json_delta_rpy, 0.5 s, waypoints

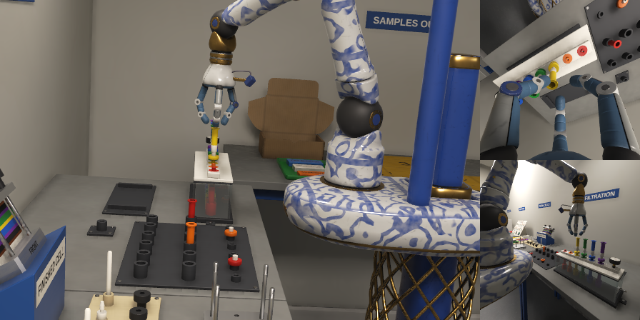R 406 -156 245, 2 1 -100, 85 53 3, 36, tips 0 -26 146, 23 13 146, -22 13 146. Base. Camera 450 1570 512, -7 -98 -21, -100 5 7

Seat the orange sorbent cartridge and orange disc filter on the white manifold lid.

{"arm": {"position": {"x": 24.1, "y": 193.4, "z": -64.6}, "rotation": {"roll": -0.9, "pitch": 1.8, "yaw": 13.9}, "thumb": {"thumb_x": 0.0, "thumb_y": -0.1, "thumb_z": 0.0}, "index": {"index_x": 0.1, "index_y": 0.2, "index_z": 0.0}, "middle": {"middle_x": -0.1, "middle_y": 0.2, "middle_z": 0.0}}, "base": {"forward": -0.1, "left": 0.1, "turn_left": 0.0}}
